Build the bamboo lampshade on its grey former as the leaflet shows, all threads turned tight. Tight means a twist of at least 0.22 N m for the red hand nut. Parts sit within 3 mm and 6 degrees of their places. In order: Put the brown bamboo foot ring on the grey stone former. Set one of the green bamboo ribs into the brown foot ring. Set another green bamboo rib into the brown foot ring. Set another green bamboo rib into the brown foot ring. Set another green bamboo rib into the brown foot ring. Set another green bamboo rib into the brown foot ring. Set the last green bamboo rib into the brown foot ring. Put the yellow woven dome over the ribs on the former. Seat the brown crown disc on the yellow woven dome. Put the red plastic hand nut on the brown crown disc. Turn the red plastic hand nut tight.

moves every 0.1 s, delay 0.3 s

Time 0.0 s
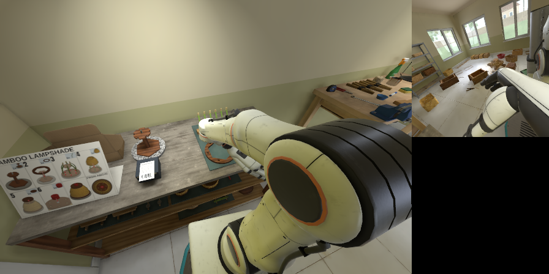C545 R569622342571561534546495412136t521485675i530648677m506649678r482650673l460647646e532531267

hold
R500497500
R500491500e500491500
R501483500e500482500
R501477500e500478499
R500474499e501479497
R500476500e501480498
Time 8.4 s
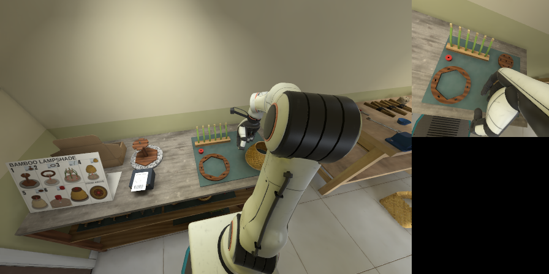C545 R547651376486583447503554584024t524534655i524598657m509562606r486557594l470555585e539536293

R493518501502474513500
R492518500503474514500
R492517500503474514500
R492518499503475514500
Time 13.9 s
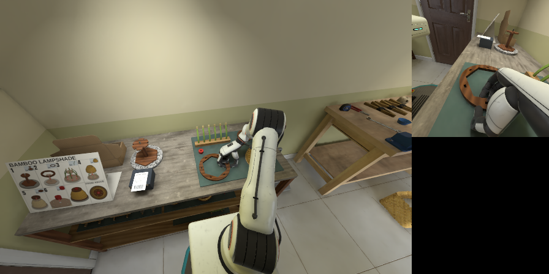C545 R537704379501592460400501500011t525541654i526585656m509561601r486557591l470556582e552574339

R493475503t502519492i501480488m500500496r500501496l500501497
R481469511m500500496r500501496l500501497
R469468518500500500500m500500496r500501496l500501497
R458469523500501500500m500501497r500501496l500501497
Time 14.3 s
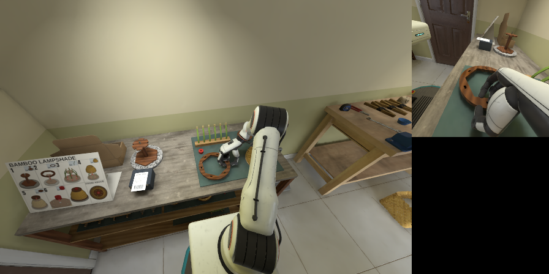C545 R537697379501592460400501500009t524542654i527585657m509561596r486558586l470557578e551571337

R450472525500501500500
R446473525m500502498r499502498l500501498
R447475523501501501500
R446475520
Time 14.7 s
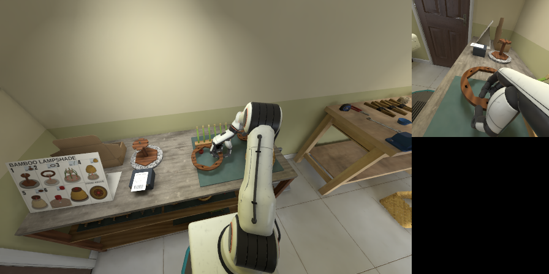C545 R522684388502592460400502501010t524542654i526585657m509562591r486559581l469559574e544566335

R444474518
R443475516
R443476514501502502500
R442476511
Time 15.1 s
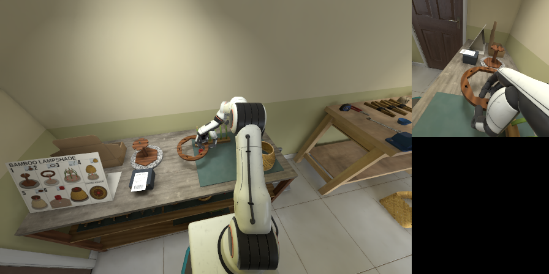C545 R494671399502592461400503501011t524542654i526585657m509563590r486560580l469560572e530567336

R442476508501501503500
R442477506
R441478503500500503500
R440479499
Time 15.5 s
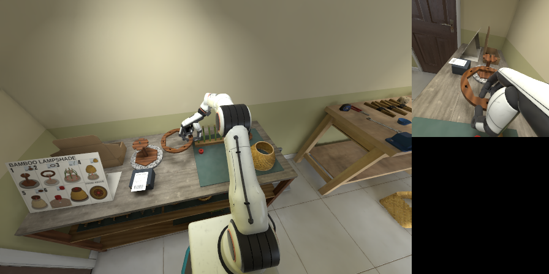C545 R472662404501592461400502502011t524542654i526585657m509563590r486560580l469560572e522569337

R441481496501500503500
R441482493501500504500
R443486490500500504500
R448491488499500504500
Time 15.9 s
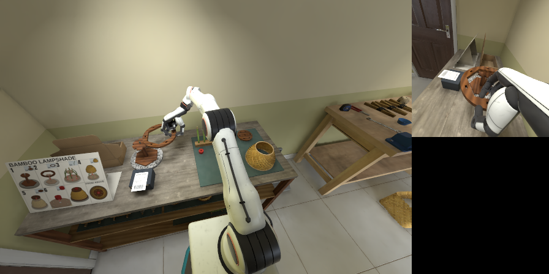C545 R446653404499592460400500502011t524542654i526585657m509563590r486560580l469560572e511575338

R463500490500500503500
R481510494
R495512498
hold
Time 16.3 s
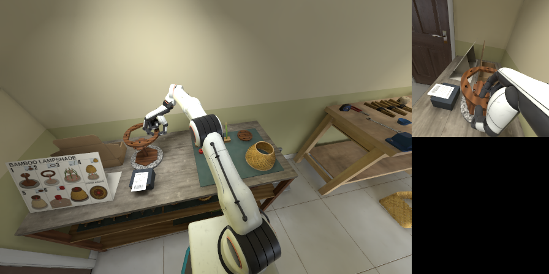C545 R421648400497591459400497500011t524542654i526585657m509563590r486560580l469560572e501581338

R502501500500500502500
hold
hold
hold
